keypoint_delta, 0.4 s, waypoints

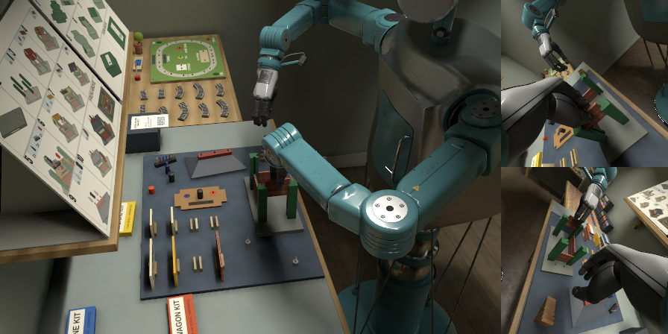R 38 752 1242, -2 100 -4, -37 -5 -93, 25, tips 15 27 124, 21 67 125, 4 67 125. L 65 774 986, -2 100 6, 10 6 -99, 0, tips 16 -40 125, 21 -55 125, 5 -55 126. Base. Camera 915, 0 60 80, 100 1 0

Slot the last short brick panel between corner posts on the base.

Rt500500500i500499500m500500500 L500563500500499505501499496t502483494i499509496m500507497 B500500500
